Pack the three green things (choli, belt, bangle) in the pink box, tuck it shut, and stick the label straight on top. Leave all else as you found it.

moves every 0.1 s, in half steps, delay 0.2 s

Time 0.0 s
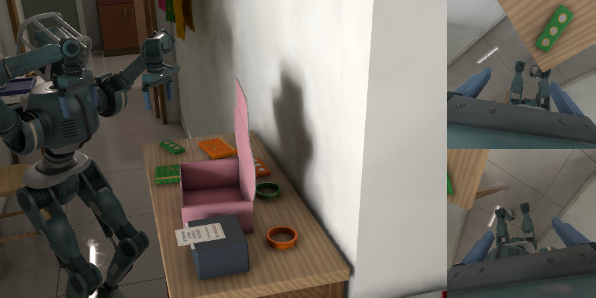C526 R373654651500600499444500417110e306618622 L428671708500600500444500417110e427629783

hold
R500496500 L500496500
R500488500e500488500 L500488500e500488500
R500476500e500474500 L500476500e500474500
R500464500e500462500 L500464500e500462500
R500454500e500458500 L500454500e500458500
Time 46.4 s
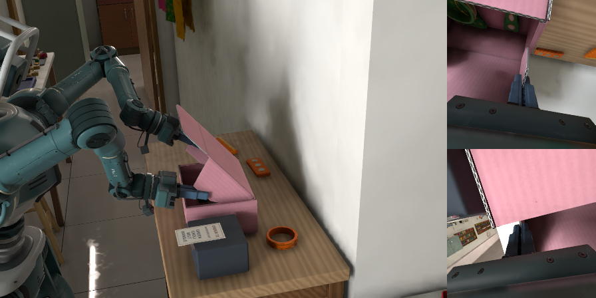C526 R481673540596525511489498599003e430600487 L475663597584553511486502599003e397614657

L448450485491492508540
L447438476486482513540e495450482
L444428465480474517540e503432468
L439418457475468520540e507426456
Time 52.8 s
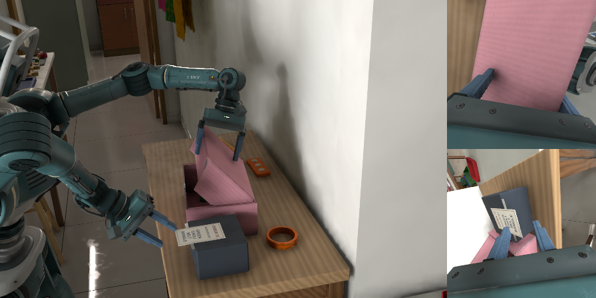C526 R459682506570569517433572484043e414590444 L486663573475592468406469484100e430618619

R518502503e504514493 L487536500505500468500
R518500503e505514491 L489538503506500466500
R517500505e507514492 L491538504505500468500
R515500504e506514493 L493536502505502470500
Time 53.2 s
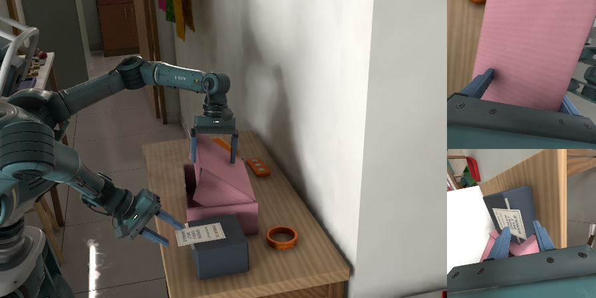C526 R462682507570569517433572484043e415594443 L483667572495596471402489483100e424616630

R513500504e506514493 L495532503505502474500
Re504508495 L498522501502502486500
R504502499
R502500501 L501506502501500502500
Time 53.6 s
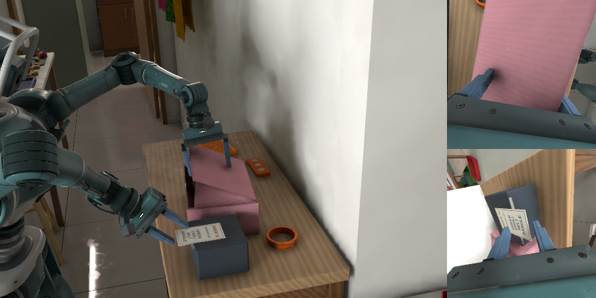C526 R465682508570569517433572484043e416596441 L482673572518595474402514483100e418615639

L501506502
hold
R500500500500500500460 L499504502501502504510
R500500500500500500460 L491498502500504513500
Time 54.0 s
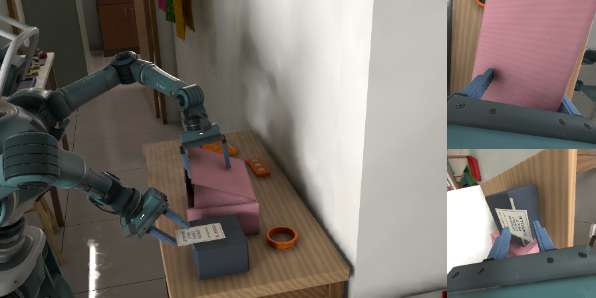C526 R466682508570569517433572484043e417597441 L481674572520595475403516483100e418615640

R502500501500500500460 L482492499502506523500
R502502501500500500467 L476490495500506527500
R502500501 L473494494499504527500
L476502497498502522500
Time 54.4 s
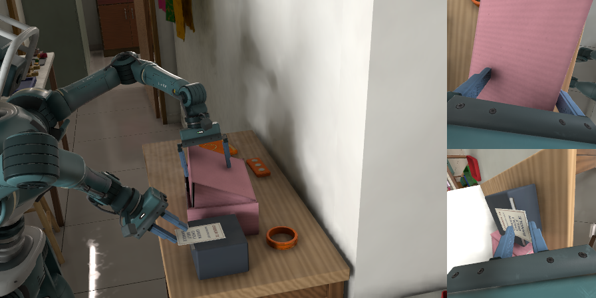C526 R466682508570569517432572484025e416597441 L480673572512596474401508485110e419615638

L482510499499502518500
L488518499
R504502499499500502500 L490524497
R504486499e490498491 L494528498
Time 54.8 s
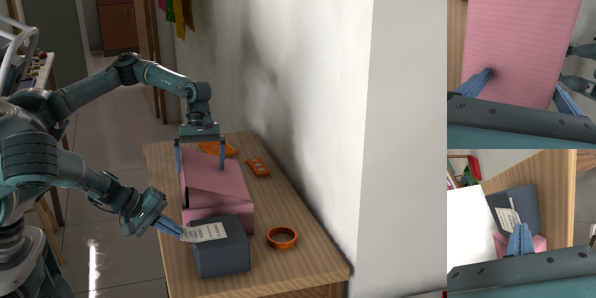C526 R465681508571569517433573484002e416597441 L474672571498596473401494487110e420615637

R502464499e479498477 L496528499
R498444499e472496469 L498532501
R502426501e466496465 L498532501
R502420501e466500465 L498530501
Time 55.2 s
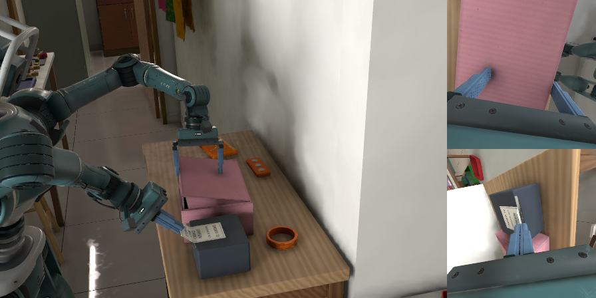C526 R466677508571569517433572484000e414596438 L473675571499596473401495487110e420616638

R504424501e473504471 L498530499
R504454499e484504483
R506486500
hold
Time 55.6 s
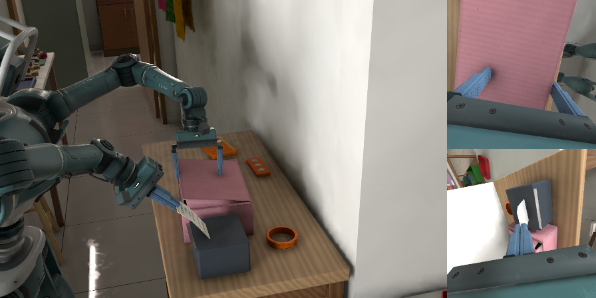C526 R465660508570569517433572484000e407596431 L473676571502596473401498486110e419617638

hold
hold
hold
R506504500
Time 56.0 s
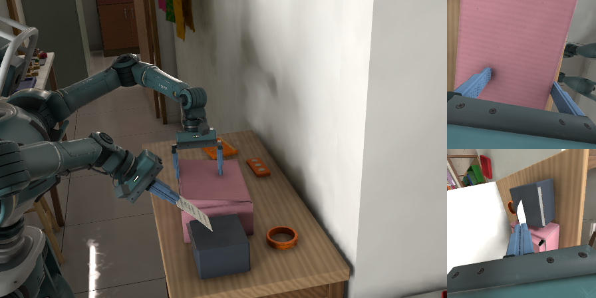C526 R465658508570569517433572484000e407596431 L474676571503596474401499486110e419617638

R509506498
hold
hold
hold
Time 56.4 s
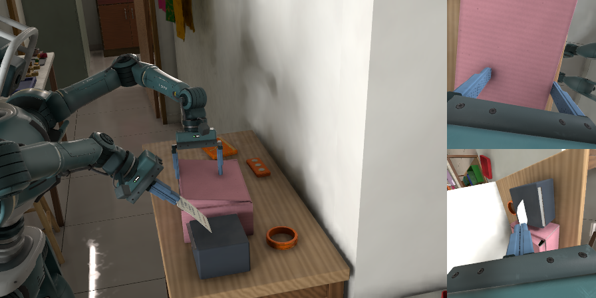C526 R466658508570569517433572484000e407596431 L474676571503596474401499486110e419617638

L494508500
L490494499
L476490497e499490498
R500498500 L462490495
L454490495
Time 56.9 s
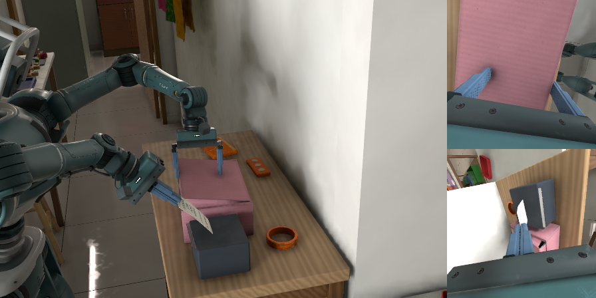C526 R467659508570569517433572484000e407597430 L473675571500597474401496487110e419616638

L458492494
L474496497
hold
hold
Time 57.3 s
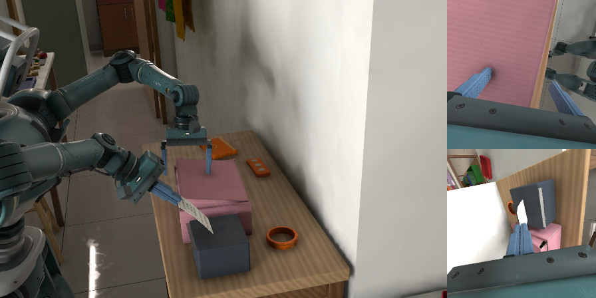C526 R467658508570569517433572484000e407597430 L464673570496596473401492487110e416614641

hold
L502504499
L502508499
L502512499
L504514499499498502500
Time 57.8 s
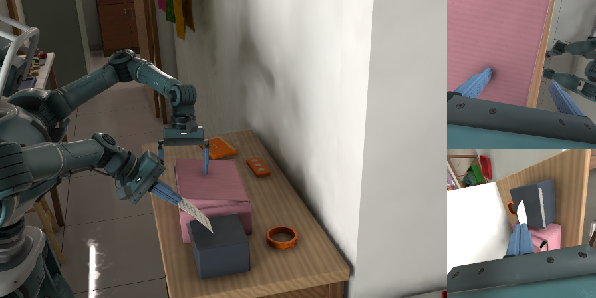C526 R467658508570569517433572484000e407596430 L463673570496596473401492487110e416614641

L504514499
L504514499
L504512499
L504512499
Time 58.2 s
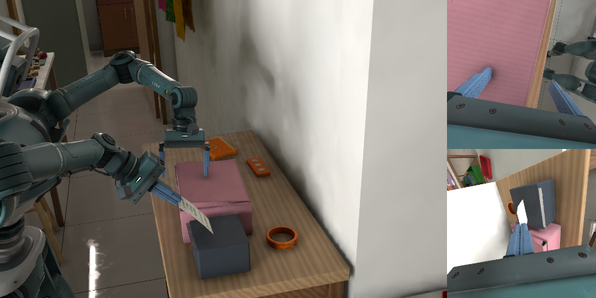C526 R467658508570569517433572484000e407597430 L463675569495596473401491486109e417615641

L504514499500498500500
L504514499
L502512499
hold
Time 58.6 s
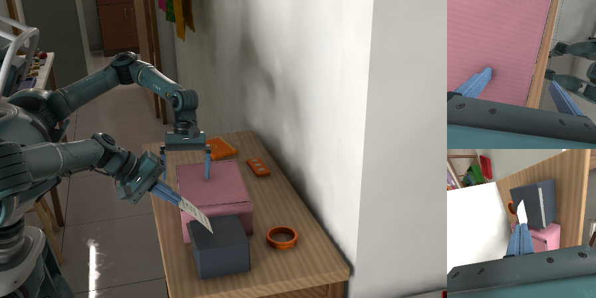C526 R467658508570569517433572484000e407597430 L464677569496596473401492485109e417616641

hold
R510500551500502500500 L512484501498500499460
R520498602500504500500 L524466505496500499460
R522498625499504502500e567470628 L544468515494500498460
